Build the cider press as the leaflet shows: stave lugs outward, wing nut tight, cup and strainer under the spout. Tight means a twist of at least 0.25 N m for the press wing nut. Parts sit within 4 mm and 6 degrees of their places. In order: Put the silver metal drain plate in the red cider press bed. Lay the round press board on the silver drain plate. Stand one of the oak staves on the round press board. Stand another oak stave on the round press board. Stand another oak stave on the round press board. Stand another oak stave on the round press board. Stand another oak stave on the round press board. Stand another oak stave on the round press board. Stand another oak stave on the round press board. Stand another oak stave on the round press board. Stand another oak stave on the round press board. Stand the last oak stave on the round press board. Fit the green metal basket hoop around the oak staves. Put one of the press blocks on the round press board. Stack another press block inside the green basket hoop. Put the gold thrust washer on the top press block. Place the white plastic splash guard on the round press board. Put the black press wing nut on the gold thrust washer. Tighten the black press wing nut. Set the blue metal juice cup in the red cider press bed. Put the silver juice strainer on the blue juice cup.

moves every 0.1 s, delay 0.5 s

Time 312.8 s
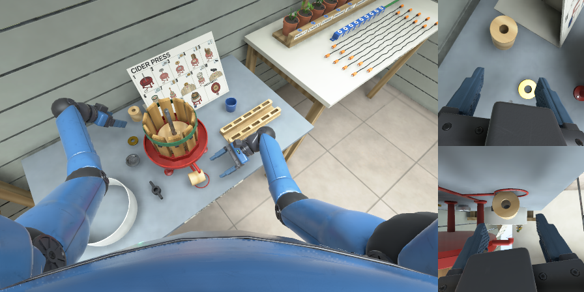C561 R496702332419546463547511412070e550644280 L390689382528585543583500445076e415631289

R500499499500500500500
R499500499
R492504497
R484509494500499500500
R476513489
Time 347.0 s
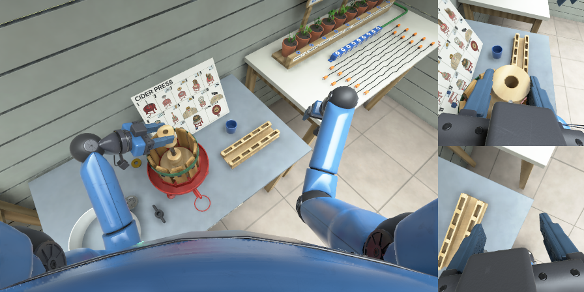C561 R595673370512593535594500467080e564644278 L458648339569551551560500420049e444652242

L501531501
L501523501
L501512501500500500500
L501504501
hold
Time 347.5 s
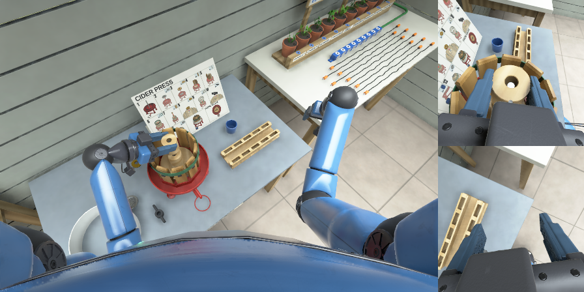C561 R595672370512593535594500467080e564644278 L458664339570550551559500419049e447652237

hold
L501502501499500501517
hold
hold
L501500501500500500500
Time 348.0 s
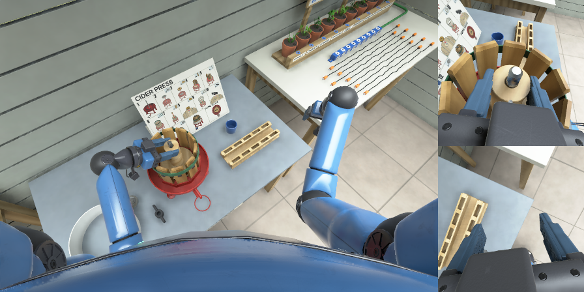C561 R595672370512593535594500467080e564644278 L458670339570550552559500419049e447651236

L500499500
hold
hold
hold
L491493494
L481486487
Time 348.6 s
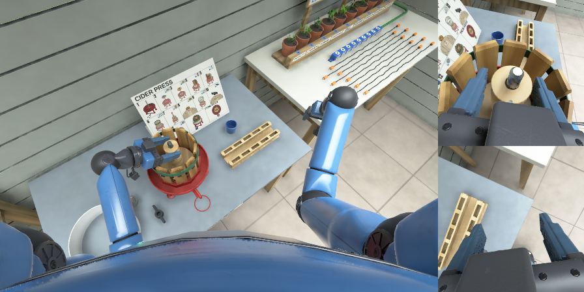C561 R595673370512593535594500467080e564644277 L458671339570550551559500419066e447651235

L471480482
L464476483499500501500
L459475493499499503500
L457480505498498505503
L457495513494497507500
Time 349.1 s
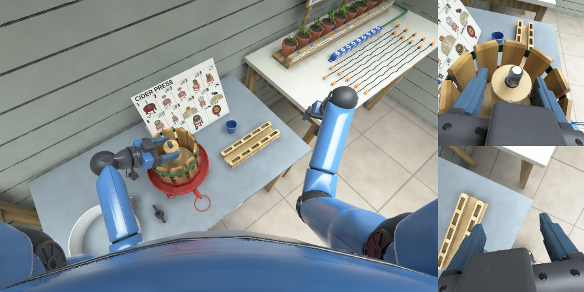C561 R595673370512593535594500467080e564644277 L455669337570550551559500420066e447651235

L459512517491496509500
L464528517489496511500
L469538514488496512500
L473543512487496512500
L475545511487495513500
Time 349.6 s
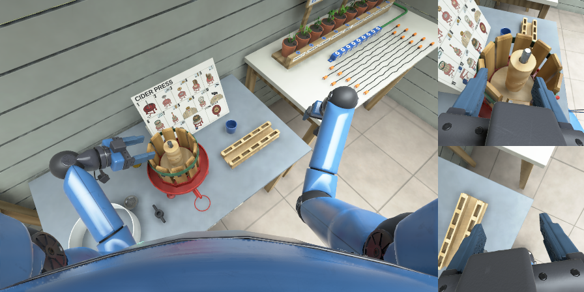C561 R595672370512593535594500467080e564644278 L435658334566555552561501421066e441651246

L477547511487495513500
L478548511488495513500
L478548510488495513500
L479548509488495513500
L480548509489495513500
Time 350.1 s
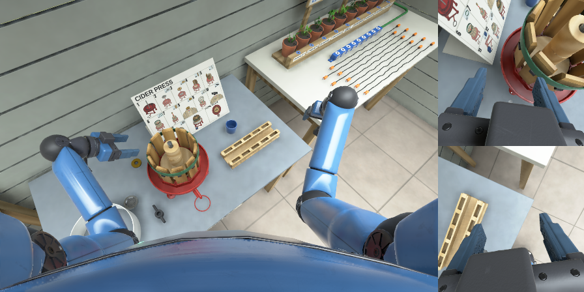C561 R595672370512593535594500467080e564644278 L417676342549577541567497426069e434650256

L481546509489495513500
L484539507491496511500
L488530506494497508500
L493517503497498505500
hold
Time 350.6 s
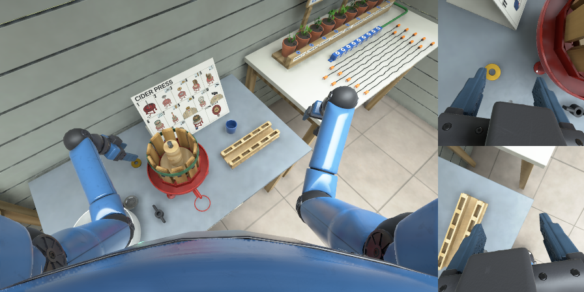C561 R595673370512593535594500467080e564644278 L405703347526593524574497433069e430647266

hold
hold
hold
hold
L501509501
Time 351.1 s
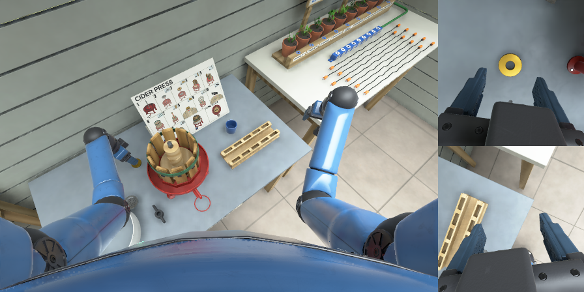C561 R595673370512593535594500467080e564644277 L398719350512598513578499437069e428644273

L502519502
L503527504
L503532505500500501500
L503529504
L502521503
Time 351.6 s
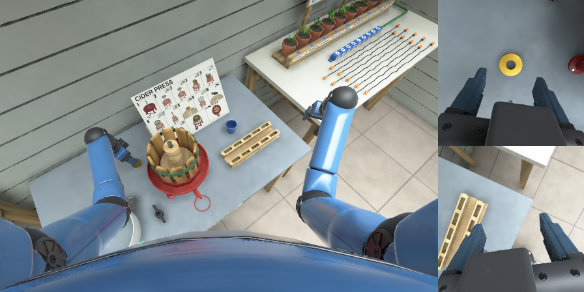C561 R595673370512593535594500467080e564644278 L398719351511598514578500437069e428643274

L501511502
L501503500500500500500
hold
L500499499500500500460
L500500500500500500460
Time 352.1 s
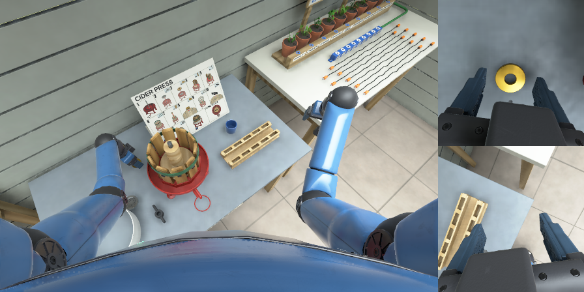C561 R595673370512593535594500467080e564644277 L400734353511599513578500437069e425639282

L500500500500500500460
hold
L500500500500500500460
L500500500500500500490
L500500500500500500490
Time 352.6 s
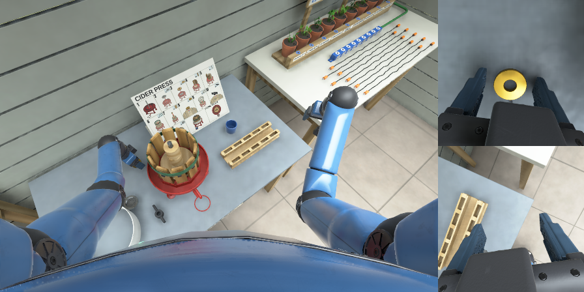C561 R595672370512593535594500467080e564644278 L400736353511599513578500437069e424639283

L500500500500500500490
hold
hold
hold
hold
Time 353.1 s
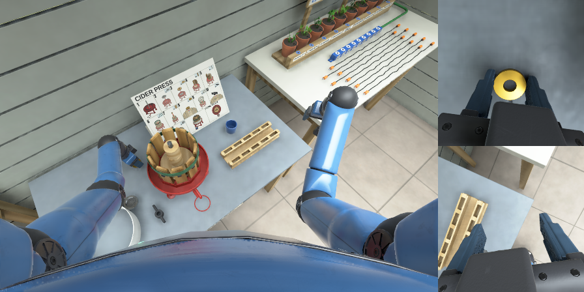C561 R595673370512593535594500467080e564644278 L400736353511599513578500437046e424638283

L501486500
L503472502
L511463507502499500500
L520458513
L526457517503499499500
L529459519503499499500
L530460520503499499500
L529460520504499499500
L529460519504499499500
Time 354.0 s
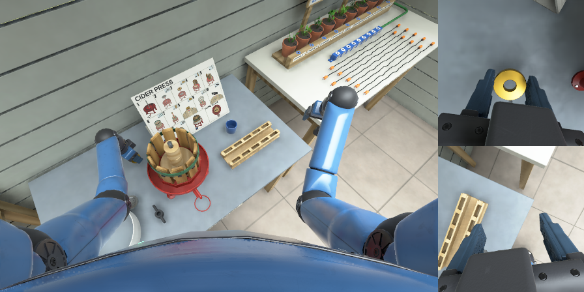C561 R595672370513593535594500467080e564644278 L405721356510598515579501438046e430643276

L529460518503499499500
L531460517503499499500
L533461515503499499500
L536464512503498499500
L538466509502498498500
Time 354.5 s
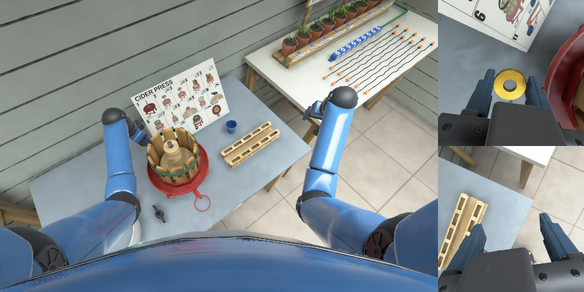C561 R595673370513593535594500467080e564644277 L419701365511597521580504440046e434644276

L540468505502498498500
L542470501
L545473498501498499500
L546475495501498498500
L547478492500498498500
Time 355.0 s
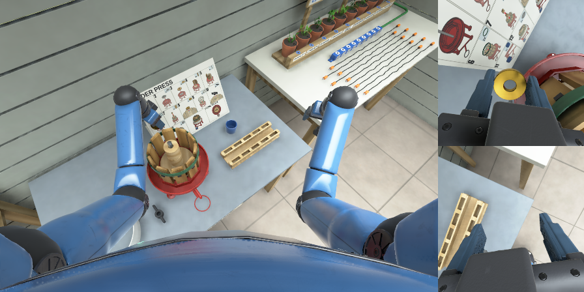C561 R595673370513593535594500467080e564644277 L440679374512596527582506443046e441642281

L547480490500498498500
L548482488499498498500
L547484486499498499500
L547486485499498499500
L548488484499498498500
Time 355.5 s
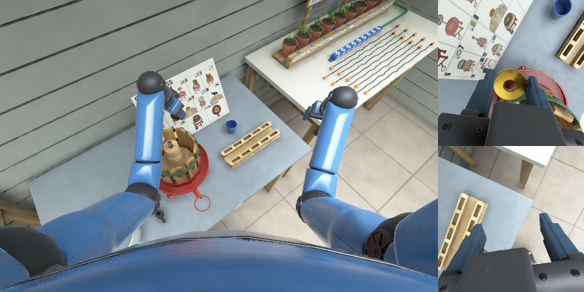C561 R595673370513593535594500467080e564644278 L464664372513595530584505446046e449641282

L548489482499498498500
L546490481499498498500
L540492483499498498500
L531494487499498499500
L517497492
